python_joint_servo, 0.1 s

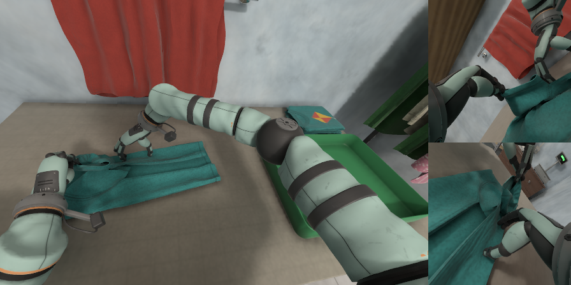R joints 103 32 -76 57 135 -68 -33, 657 27 737, 0 1 -100, 2 100 1, 59, tips 13 4 104, 18 75 105, 3 75 105. L joints 79 65 -78 131 9 -105 135, 607 153 807, 80 0 -60, -60 0 -80, 0, tips 11 -51 100, 17 -35 102, 4 -33 101. Torso joints 76. Base. Head -21 24. Camera 281 -32 1160, 63 -32 -70, -32 -94 13
right.servo_j([1.803, 0.562, -1.321, 0.999, 2.350, -1.185, -0.574])
right.gripper.move(0.059)
right.move_thumb(0.013, 0.004, 0.104)
right.move_index(0.018, 0.075, 0.105)
right.move_middle(0.003, 0.075, 0.105)
left.servo_j([1.387, 1.131, -1.363, 2.281, 0.163, -1.825, 2.348])
left.gripper.move(0.000)
left.move_thumb(0.011, -0.051, 0.100)
left.move_index(0.017, -0.035, 0.102)
left.move_middle(0.004, -0.033, 0.101)
torso.move(0.076)
base.move(0.000, 0.000, 0.000)
head.move(-0.359, 0.422)

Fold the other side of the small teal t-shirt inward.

right.servo_j([1.803, 0.561, -1.322, 0.997, 2.349, -1.185, -0.574])
right.move_thumb(0.013, 0.003, 0.104)
right.move_middle(0.004, 0.075, 0.105)
left.servo_j([1.384, 1.132, -1.359, 2.290, 0.175, -1.832, 2.343])
left.move_thumb(0.019, -0.077, 0.081)
left.move_index(0.014, -0.014, 0.088)
left.move_middle(0.005, -0.028, 0.098)
